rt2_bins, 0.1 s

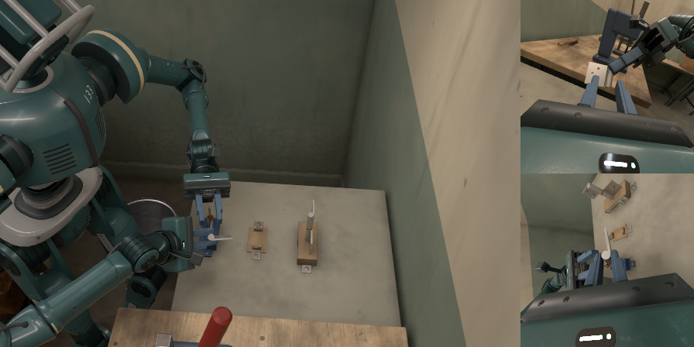R 426 23 174, 23 81 -55, 38 -59 -71, 15. L 400 77 167, 59 -80 -9, -80 -60 8, 30. Base. Camera 867 -610 1170, -31 62 -72, 89 46 2

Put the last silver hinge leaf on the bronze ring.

0 125 133 128 126 120 142 255 135 142 136 129 129 131 185 128 128 128
